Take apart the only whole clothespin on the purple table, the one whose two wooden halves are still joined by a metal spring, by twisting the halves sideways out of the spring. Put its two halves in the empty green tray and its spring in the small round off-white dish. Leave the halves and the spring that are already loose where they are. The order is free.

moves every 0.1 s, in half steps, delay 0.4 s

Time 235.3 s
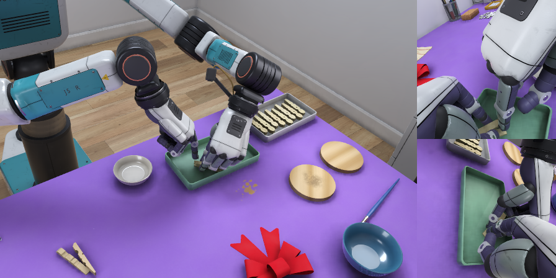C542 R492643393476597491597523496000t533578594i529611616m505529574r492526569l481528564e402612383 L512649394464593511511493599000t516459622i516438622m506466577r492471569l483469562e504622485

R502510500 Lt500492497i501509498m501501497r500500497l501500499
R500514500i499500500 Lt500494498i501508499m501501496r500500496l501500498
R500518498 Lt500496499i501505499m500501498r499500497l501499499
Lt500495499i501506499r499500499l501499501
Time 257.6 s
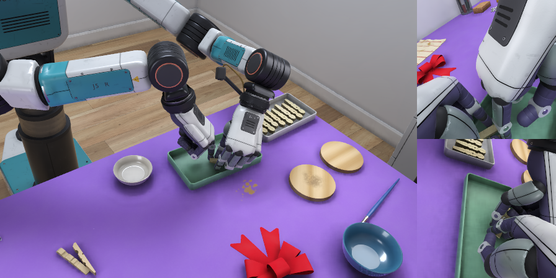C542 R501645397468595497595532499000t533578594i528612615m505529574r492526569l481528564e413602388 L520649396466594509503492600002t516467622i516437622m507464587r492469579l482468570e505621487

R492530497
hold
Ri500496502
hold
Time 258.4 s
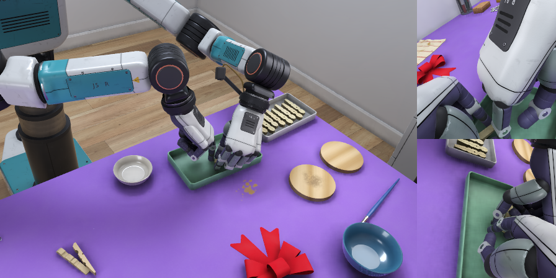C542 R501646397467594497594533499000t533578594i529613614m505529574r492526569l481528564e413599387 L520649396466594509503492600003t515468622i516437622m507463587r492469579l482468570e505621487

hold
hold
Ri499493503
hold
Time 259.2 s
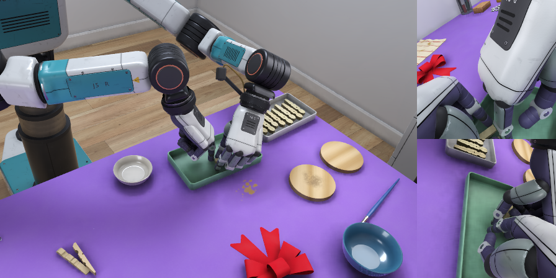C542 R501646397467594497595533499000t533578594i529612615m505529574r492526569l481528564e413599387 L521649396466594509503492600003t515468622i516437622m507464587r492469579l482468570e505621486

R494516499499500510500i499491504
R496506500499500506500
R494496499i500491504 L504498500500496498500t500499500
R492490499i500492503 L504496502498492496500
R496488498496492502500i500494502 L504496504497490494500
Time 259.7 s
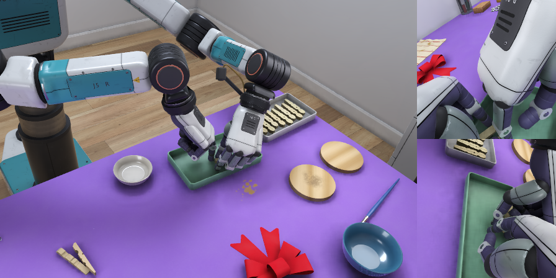C542 R501646397467595497595533499000t533578594i529612615m505529574r492526569l481528564e413599387 L521649396466594509503492600003t515468622i516437622m507464587r492469579l482468570e505621486

R499490492491480493500i500505498 L506496505495488491500
R499494486489474489500i500507497 L506498503495488493500
R501498486489472487500i500507497 L504500502497490494500
R501498486489472487500 L504502502497490494500
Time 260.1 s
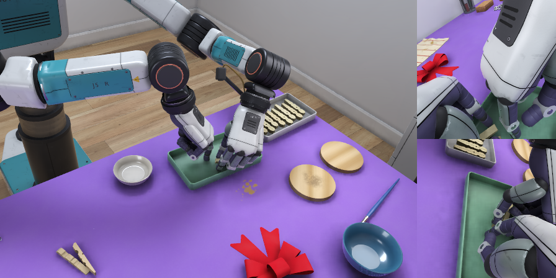C542 R501646396467594497594533499000t533578594i529605618m505529574r492526569l481528564e413599386 L521649396467594508501492600003t515468622i516437622m507464587r492469579l482468570e505621488

R499498488489472489500i500502499 L506502505497490492500
R499498490493482491500 L504502502497492494500
hold
R500500500500498500500 L500500500
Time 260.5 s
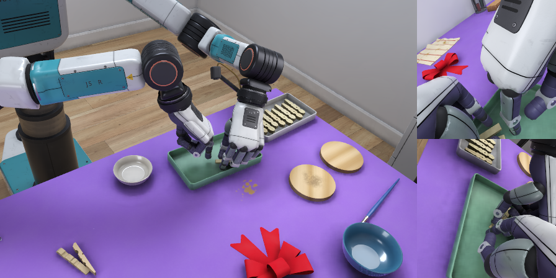C542 R501644394473595486595528511000t533578594i529608617m505529574r492526569l481528564e410599384 L523648396471596502492495600002t515468622i516437622m507464587r492469579l482468570e506623492

Lt500501500
hold
hold
hold
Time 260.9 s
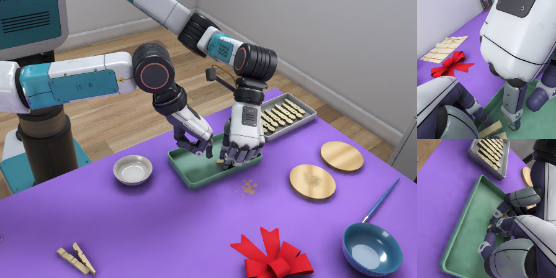C542 R501644391484596477594522525000t533578594i529610615m505529574r492526569l481528564e407600382 L524649397476597498486498599002t515468622i516437622m507464587r492469579l482468570e506624495

L498500502
L496498502
hold
hold
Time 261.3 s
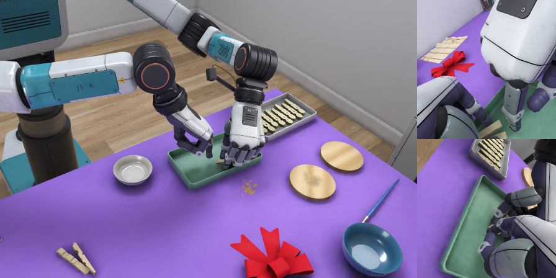C542 R501644391483596477594522526000t533578594i529610615m505529574r492526569l481528564e407600382 L524649397476597498486498599003t515468622i516437622m507464587r492469579l482468570e506624495

hold
L500502498
L500502496
hold
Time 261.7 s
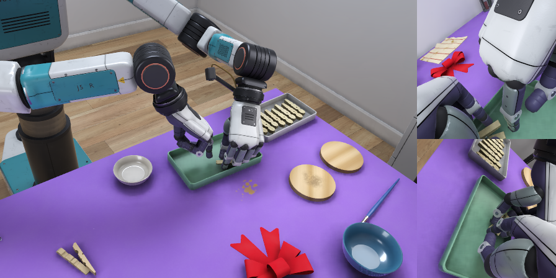C542 R501644391483596477594523526000t533578594i529610615m505529574r492526569l481528564e407600382 L523648397476597498486498599003t515468622i516437622m507463587r492469579l482468570e506624495

hold
hold
Lt500498500i500502499
Lt500496500i501505499
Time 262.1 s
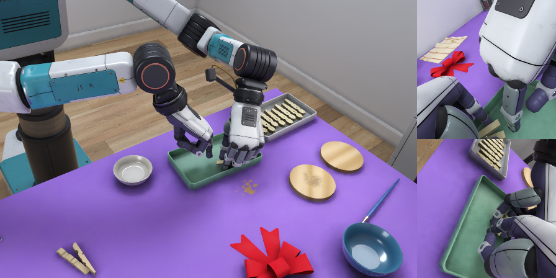C542 R501644391483596477594523526000t533578594i529610615m505529574r492526569l481528564e407600382 L524649396476597498486498599003t515468622i516437622m507464587r492469579l482468570e505624494

Lt500496500i500501500
Lt500501500i500497501
Lt500502500i499497500
Li500501500
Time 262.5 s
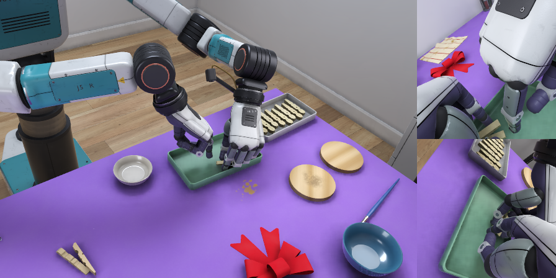C542 R501644391483596477594523526000t533578594i529610615m505529574r492526569l481528564e407600382 L524649396476597498486498599003t515468622i516437622m507463587r492469579l482468570e505624494

Li500501500
Li500499500
Li500501500
Li501504499
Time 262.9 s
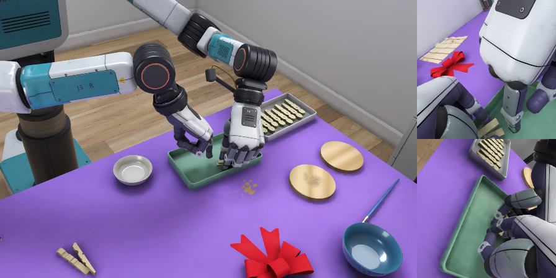C542 R501644391483596477594523526000t533578594i529610615m505529574r492526569l481528564e407600382 L524649396476597498486498599002t515467622i516437622m507463587r492469579l482468570e505624494

hold
Li500503499
Li499496501
Li499494501
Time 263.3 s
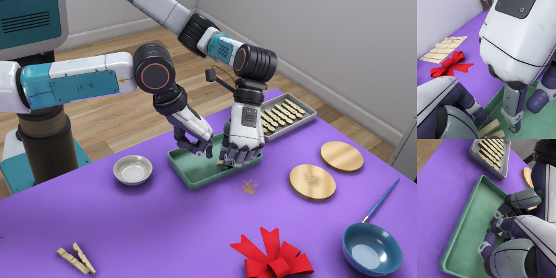C542 R501644391483596477594523526000t533578594i529610615m505529574r492526569l481528564e407600382 L524649396476597498486498599002t515468622i516437622m507463587r492469579l482468570e505624494

hold
Li500501500
Li501504499
Li501505499
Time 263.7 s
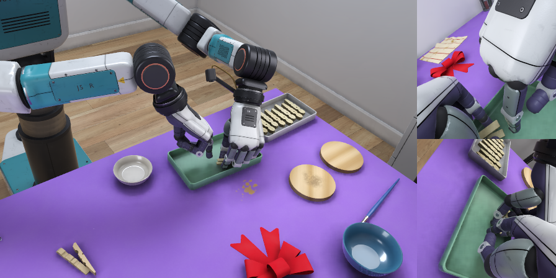C542 R501644391483596477594523526000t533578594i529610615m505529574r492526569l481528564e407600382 L524649396476597498486498599001t515468622i516441621m507463587r492469579l482468570e505624494

hold
Li499496501
hold
Li499497500
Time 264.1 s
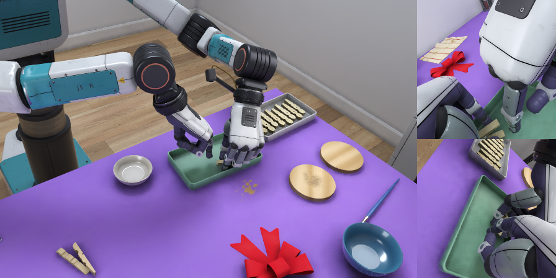C542 R501644391483596477594523526000t533578594i529610615m505529574r492526569l481528564e407600382 L524649396476597498486498599002t515468622i516438622m507463587r492469579l482468570e505624494

Li500503499
Li500501500
Li500497501
Li500497501
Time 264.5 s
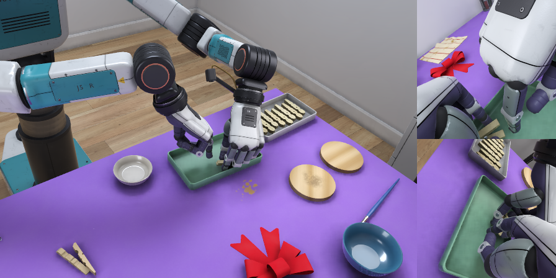C542 R501644391483596477594523526000t533578594i529610615m505529574r492526569l481528564e407600382 L524649396476597498486498599003t515468622i516437622m507463587r492469579l482468570e505624494

Li500501500
Li500504499
Li500505499
hold
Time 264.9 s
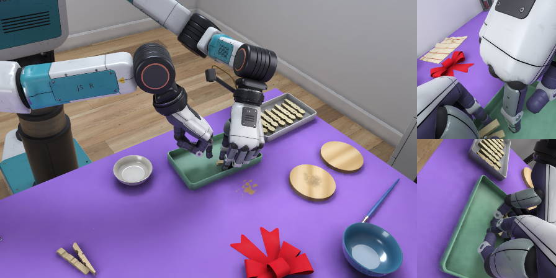C542 R501644391483596477594523526000t533578594i529610615m505529574r492526569l481528564e407600382 L524649396476597498486498599003t515468622i516436622m507463587r492469579l482468570e505624494

Li500497500
Li500497501
Li500497501
Li500498500
Li500501500
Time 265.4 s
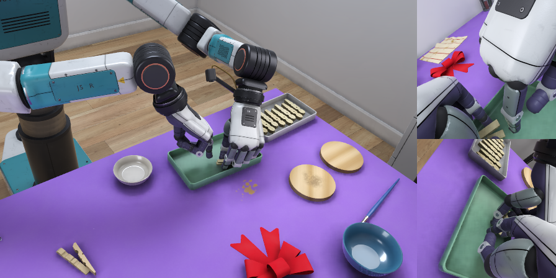C542 R501644391483596477594523526000t533578594i529610615m505529574r492526569l481528564e407600382 L524649396476597498486498599001t515468622i516440622m507463587r492469579l482468570e505624494

Li500504499
Li500505499
hold
Li500497500
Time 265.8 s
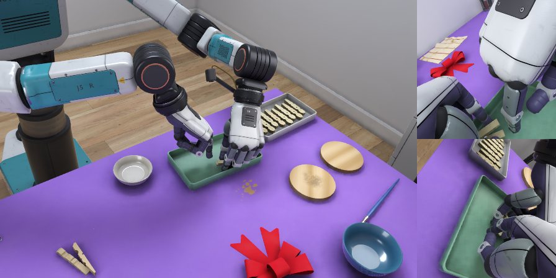C542 R501644391483596477594523526000t533578594i529610615m505529574r492526569l481528564e407600382 L524649396476597498486498599003t515468622i516436622m507463587r492469579l482468570e505624494

Li500498500
Li500496501
Li499496501
hold
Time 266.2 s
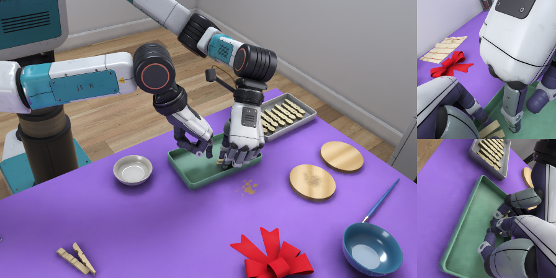C542 R501644391483596477594523526000t533578594i529610615m505529574r492526569l481528564e407600382 L524649396476597498486498599001t515468622i516441622m507463587r492469579l482468570e505624494

Li500501500
Li501504499
Li501505499
Li500502500
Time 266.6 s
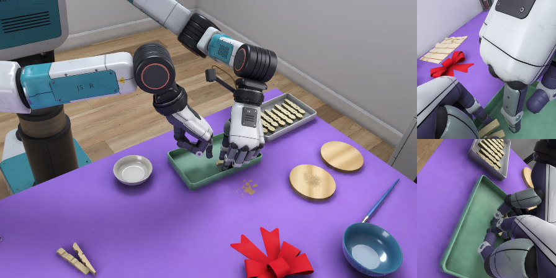C542 R501644391483596477594523526000t533578594i529610615m505529574r492526569l481528564e407600382 L524649396476597498486498599003t515468622i516436623m507463587r492469579l482468570e505624494

Li499497500
hold
Li500501500
Li501504499
Li501505499
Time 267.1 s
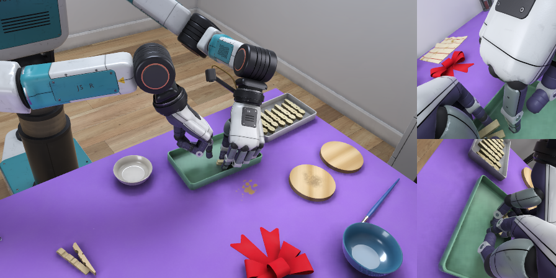C542 R501644391483596477594523526000t533578594i529610615m505529574r492526569l481528564e407600382 L524649396476597498486498599002t515468622i516439622m507463587r492469579l482468570e505624494

hold
Li499496501
hold
Li499497500
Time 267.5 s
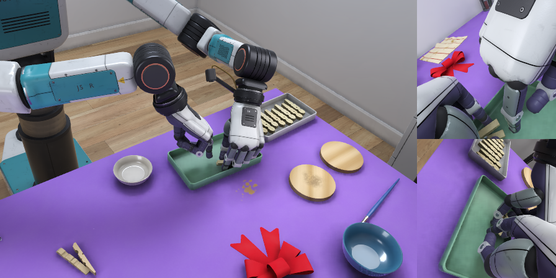C542 R501644391483596477594523526000t533578594i529610615m505529574r492526569l481528564e407600382 L524649396476597498486498599002t515468622i516439622m507463587r492469579l482468570e505624494

Li500502499
Li500501500
Li500497501
hold
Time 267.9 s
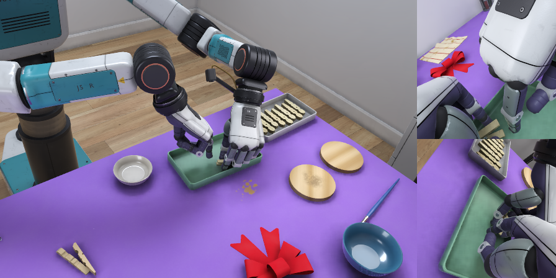C542 R501644391483596477594523526000t533578594i529610615m505529574r492526569l481528564e407600382 L524649396476597498486498599002t515468622i516438622m507463587r492469579l482468570e505624494

Li500501500
Li500504499
Li500505499
hold
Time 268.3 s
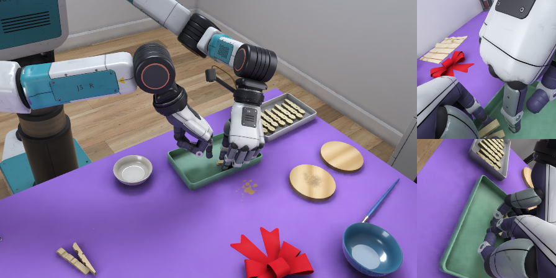C542 R501644391483596477594523526000t533578594i529610615m505529574r492526569l481528564e407600382 L524649396476597498486498599002t515468622i516437622m507463587r492469579l482468570e505624494

Li500497500
hold
hold
Li499496501
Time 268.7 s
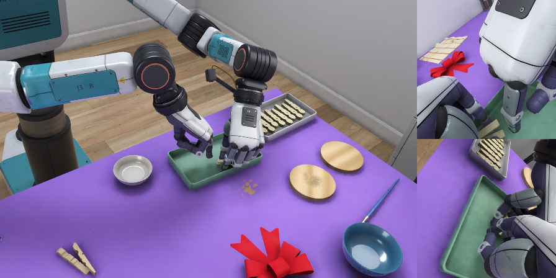C542 R501644391483596477594523526000t533578594i529610615m505529574r492526569l481528564e407600382 L524649396476597498486498599001t515468622i516440622m507463587r492469579l482468570e505624494

Li499496501
Li500498500
Li501503500
hold
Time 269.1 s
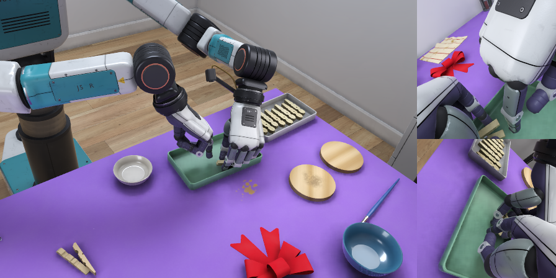C542 R501644391483596477594523526000t533578594i529610615m505529574r492526569l481528564e407600382 L524649396476597498486498599003t515468622i516437622m507463587r492469579l482468570e505624494

Li500501500
Li500502500
Li500504499
Li500505499
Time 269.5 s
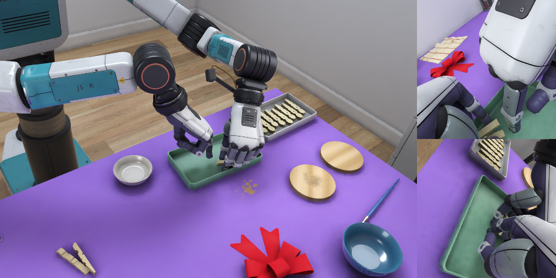C542 R501644391483596477594523526000t533578594i529610615m505529574r492526569l481528564e407600382 L524649396476597498486498599003t515468622i516435623m507463587r492469579l482468570e505624494

hold
Li500497500
hold
hold
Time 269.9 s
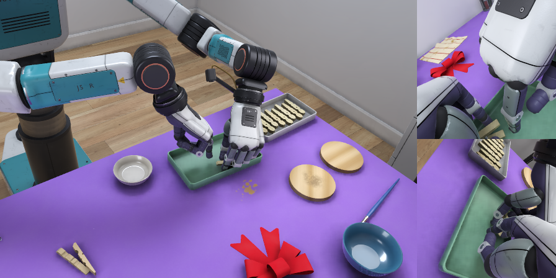C542 R501644391483596477594523526000t533578594i529610615m505529574r492526569l481528564e407600382 L524649396476597498486498599002t515468622i516439622m507463587r492469579l482468570e505624494

Li499496501
Li499496501
Li499498500
Li500503500
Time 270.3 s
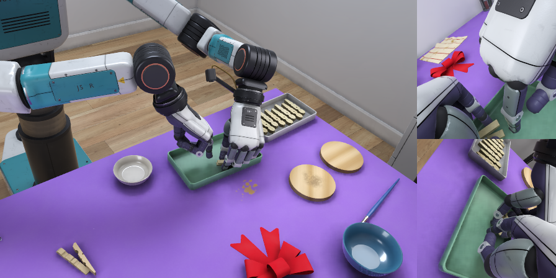C542 R501644391483596477594523526000t533578594i529610615m505529574r492526569l481528564e407600382 L524649396476597498486498599002t515468622i516437622m507463587r492469579l482468570e505624494

hold
Li500501500
Li500502500
Li500501500
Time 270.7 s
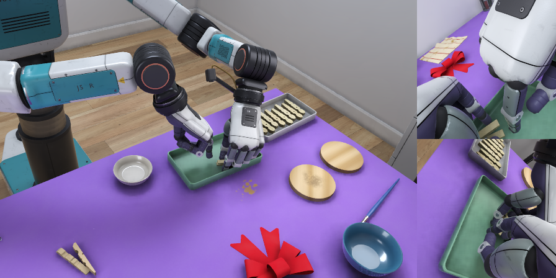C542 R501644391483596477594523526000t533578594i529610615m505529574r492526569l481528564e407600382 L524649396476597498486498599004t515468622i515434623m507463587r492469579l482468570e505624494

hold
L500496500i500499500
L500494500
hold
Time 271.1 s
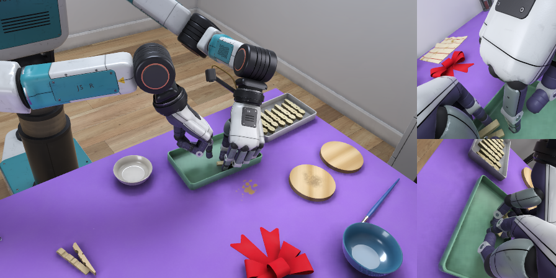C542 R501644391483596477594523526000t533578594i529610615m505529574r492526569l481528564e407600382 L524649396476597498486498599003t515468622i516436622m507463587r492469579l482468570e505624494

hold
hold
Lt500497500i501504499
Lt500495500i501505499
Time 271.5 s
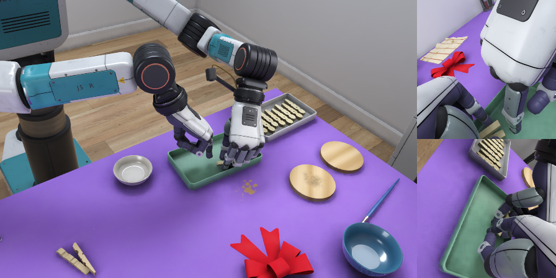C542 R501644391483596477594523526000t533578594i529610615m505529574r492526569l481528564e407600382 L524648396476597498486498599003t515468622i516437622m507463587r492469579l482468570e506624494

Li500503499
Lt500496500i499496501
Lt500496500
Lt500496500
Lt499496500i500501500
Lt500496500i501504499
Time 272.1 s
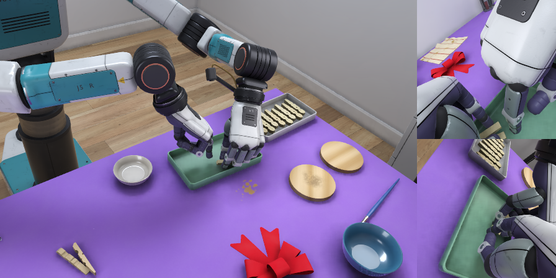C542 R501644391483596477594523526000t533578594i529610615m505529574r492526569l481528564e407600382 L524648396476597498486498599000t515464622i516440622m507463587r492469579l482468570e506624494

Lt500496500i501505499
Lt500497499i500499500
Lt501488494i501509498m500502498r500500497l500500499
Lt502478488i503521493m500502496r500501496l501501496
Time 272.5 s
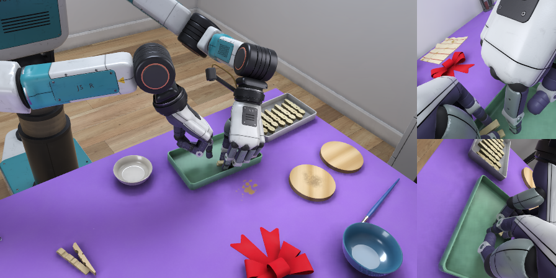C542 R501644391483596477594523526000t533578594i529610615m505529574r492526569l481528564e407600382 L524648396476597498486498599000t516461622i515436622m507463587r492469579l482468570e506624494

Lt503472484i505529489m500502496r500501496
Lt502481490i503518494m500502496r500501496l502501496
Lt500489496i501506499m500502496r500501496l502500496
Lm500502496r500501496l501500496
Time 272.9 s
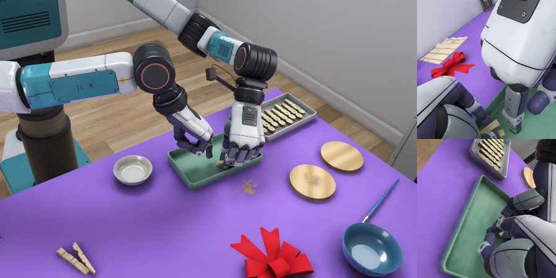C542 R501644391483596477594523526000t533578594i529610615m505529574r492526569l481528564e407600382 L524648396476597498486498599000t516459622i516438622m507463587r492469578l482468570e506623494

Lm500502496r500501496l501501496
Lm500502496r500501496l500501496
Lt501488495m500501496r500501496l500500496
R502500502496498496500 L500498504500504500500m500501496r500501496
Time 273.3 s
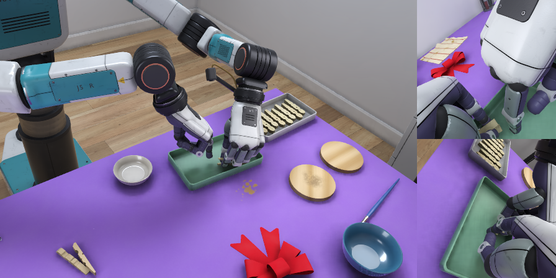C542 R501644391483596477594523526000t533578594i529610615m505529574r492526569l481528564e407600382 L524648396476597498486498599000t516458621i517443621m506464584r492470574l483469565e506624494

R507502507493492491500 L501496508500510500500m500501496r500501496
R509504511489488489500 L505496514500518500500m500501496r500500496l500500499
R511502511487486487500e493500493 L508496521500524500500m501501496
R511502513489486487500 L510496523500530500500m501501496r500500497
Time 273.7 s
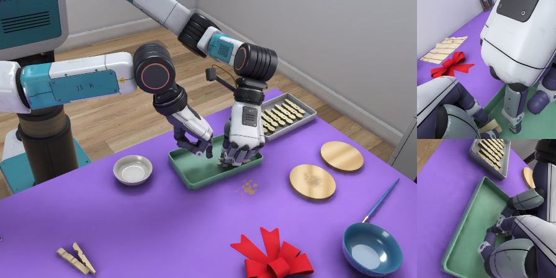C542 R501644391483596477594523526000t533578594i529610615m505529574r492526569l481528564e407600382 L524648396476597498486498599000t516458621i517442621m506465581r492471569l484470559e506624494

R509504511489488487500 L512496523500532500500m500501496r500500497
R509506511489488487500 L514498521500532500500m500501496
R509504511489486487500 L514500519500530500500
R509504511489486489500 L513500513500524500500t502489495m500501497
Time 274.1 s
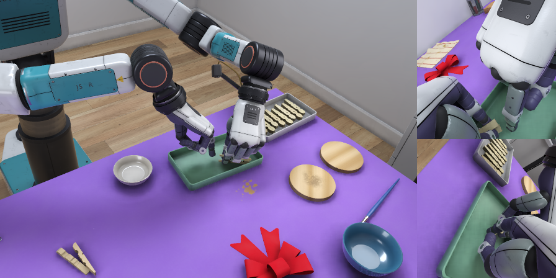C542 R504645393493595469593517532000t533578594i529610615m505529574r492526569l481528564e406601381 L525648399476597502498498600000t516458621i517442621m506465577r492472566l483469557e506622494

R509506511489488489500 L509502509500518500500
R507504509493492491500 L503502506502510500500
R504500504496496496500
L500498500500500500500
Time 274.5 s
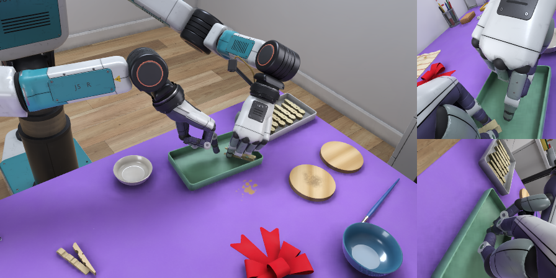C542 R506645395506592461591511540000t533578594i529610615m505529574r492526569l481528564e404602380 L528648404477597507522498597000t515458621i517442621m507466572r492472564l483469557e507619492

L500498500
Lm500500499
Lt501495498i500503499r500500499
Lt500501500i500499500m500500501r500500501
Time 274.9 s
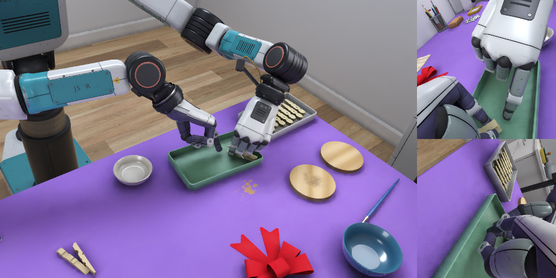C542 R508646396514589456589508545000t533578594i529610615m505529574r492526569l481528564e404604380 L529648406477597510531498595000t516458621i517442621m507467571r492472564l483469557e508618490

Lm500500501r499500500
Lr500500499
Lt500501500i500499500r500500499
Li500498500
Lt500506500i499495501m500500501r500500501l500500501
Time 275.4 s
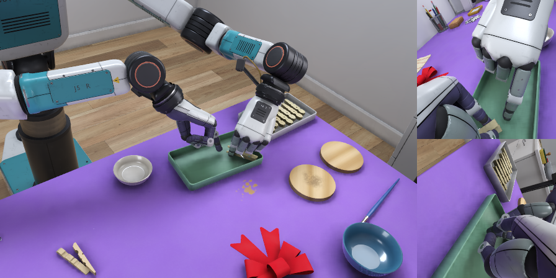C542 R508646396514589456589508545000t533578594i529610615m505529574r492526569l481528564e404604380 L529648405477597509531498595000t516458621i516442621m507467570r492472564l483469557e508618490

Lt500509500i499494501m500499508r500500503l500500506
Lm500498511r499498507l500501507
Li500498500m500498510r499499507l500499509
Lt500503500m500498508l500499505
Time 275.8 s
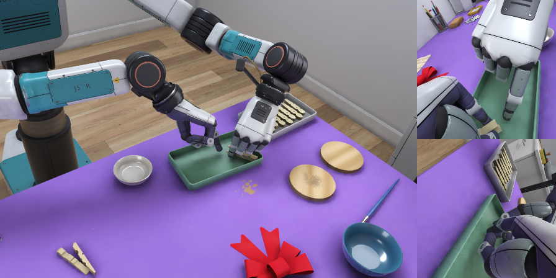C542 R508646396514589456589508545000t533578594i529610615m505529574r492526569l481528564e404604380 L529648405477597509531498595000t515460621i516440622m507467571r492472565l483469557e508618490

Lr500499503l500499503
Lr500499503l500499502
Lm500499502r500499503l500499502
Lr500499503l500499502
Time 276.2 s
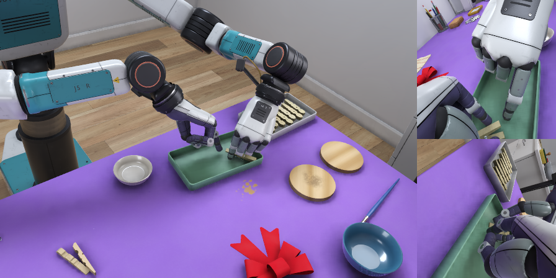C542 R508646396514589456589508545000t533578594i529610615m505529574r492526569l481528564e404604380 L529648406477597509531498595003t515468621i516435623m507466580r492471570l483470562e508618490

L498498498l500499504
hold
hold
L500498500
hold
